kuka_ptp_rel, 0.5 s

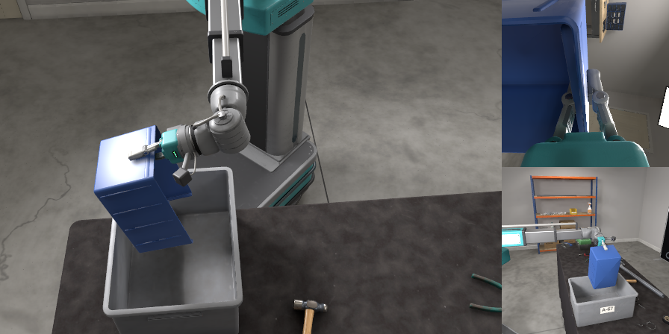R joints -43 165 141 -74 -88 0, 756 410 453, 69 -67 -28, 19 -20 96, 3. Torso joints 747. Camera 1157 1052 1237, -50 -43 -75, -65 76 0

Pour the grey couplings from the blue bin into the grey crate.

PTP_REL {A1 -1.39, A2 -0.2, A3 -0.2, A4 -4.95, A5 -1.72, A6 0.30}
GRIP(0.5)
